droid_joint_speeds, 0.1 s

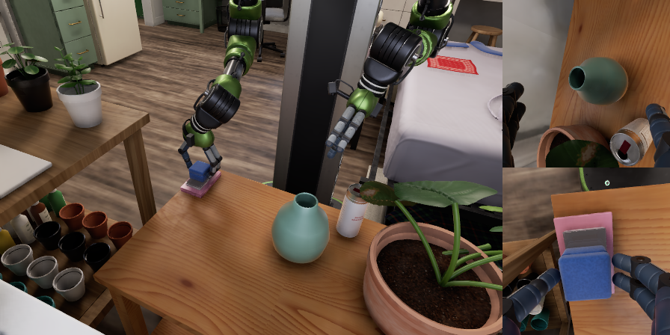R joints -14 -21 102 -39 -94 -73, 308 -236 677, 0 -1 -100, 4 100 -1, 55, tips 0 -37 145, 12 36 147, -12 36 147. L joints -12 -35 140 14 -100 9, 327 126 867, 66 -25 -71, -75 -9 -66, 126, tips 0 75 145, 12 -74 147, -12 -74 147. Torso joints 609. Camera 959 180 1265, -74 -29 -61, -39 92 4

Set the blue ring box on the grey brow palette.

[-0.05, -0.14, 0.49, -0.02, -0.30, -0.18, 0.38, 0.000, 0.000, 0.000, 0.000, 0.000, 0.000, 0.000, 0.000, 0.000, 0.00, 0.00, 0.00, 0.00, 0.00, 0.00, 0.00, 0.000, 0.000, 0.000, 0.000, 0.000, 0.000, 0.000, 0.000, 0.000, 0.000]
